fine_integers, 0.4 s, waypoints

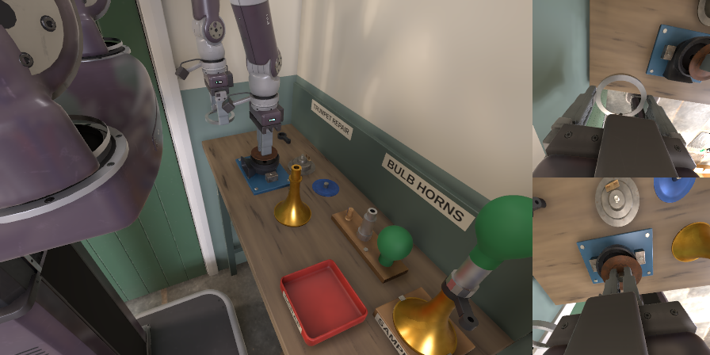R 387 145 90, 1 1 -100, 1 -100 -1, 12. L 308 307 135, 1 0 -100, -2 -100 0, 87. Base. Camera 168 -416 474, 29 72 -63, 93 -37 0
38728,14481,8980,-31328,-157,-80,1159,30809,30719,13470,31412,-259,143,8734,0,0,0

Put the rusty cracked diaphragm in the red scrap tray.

32390,776,8963,-31349,-144,-47,803,30799,30697,13495,31417,-259,149,7600,-1,1,0
